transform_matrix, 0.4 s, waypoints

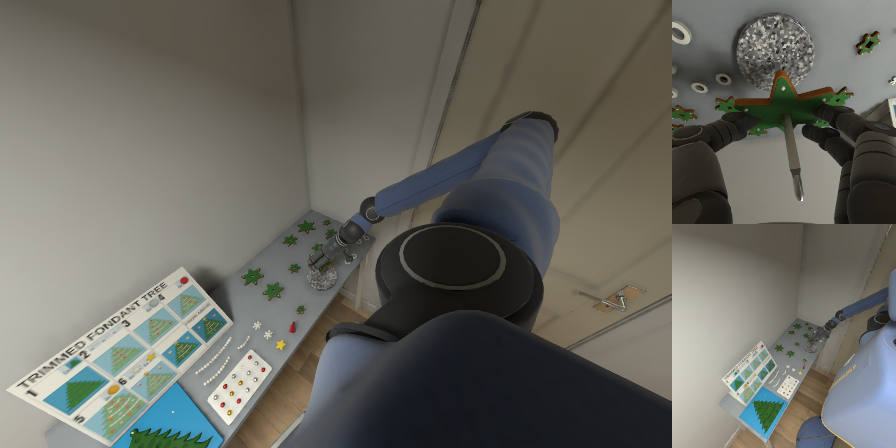R 498 -535 138, 52 12 -85, 4 99 16, 59, tips 0 -42 171, 15 44 172, -15 35 171. Base. Head -55 43. Camera 99 -79 898, 42 -60 -68, -82 -57 0
matrix: -0.853 0.042 0.521 0.498 0.121 0.986 0.118 -0.535 -0.508 0.164 -0.845 0.138; gripper: 0.059; thumb: 0.000 -0.042 0.171; index: 0.015 0.044 0.172; middle: -0.015 0.035 0.171
base: 0.000 0.000 0.000
head: -0.966 0.743

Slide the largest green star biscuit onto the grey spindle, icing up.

matrix: -0.851 0.043 0.523 0.499 0.122 0.986 0.117 -0.534 -0.510 0.163 -0.844 0.061; gripper: 0.044; thumb: 0.000 -0.036 0.170; index: 0.015 0.034 0.171
